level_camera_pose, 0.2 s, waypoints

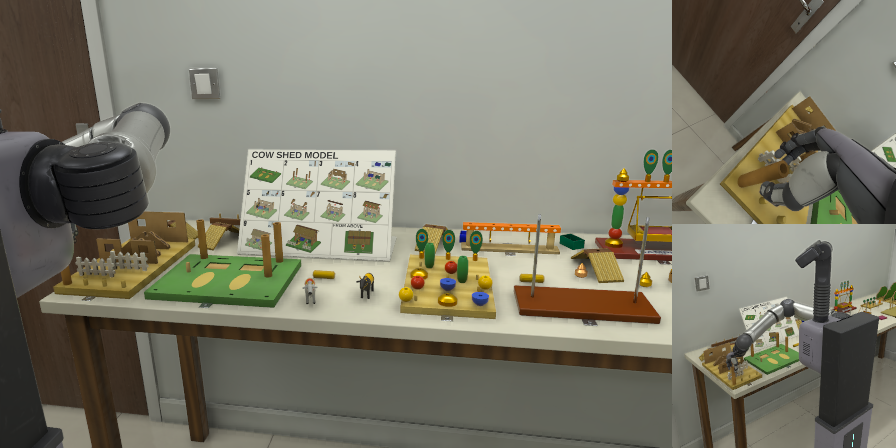R -619 409 1127, 0 100 0, 20 0 98, 31, tips 13 17 104, 20 61 105, 5 61 105, -8 34 55. Base. Camera 1296, -1 32 95, 100 3 0
R345602532500600500520500598031t500500500i500500500m500500500r500500500 B500500500

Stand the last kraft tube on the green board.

R345603532500600500520500598026t500504500i500496500m500496500
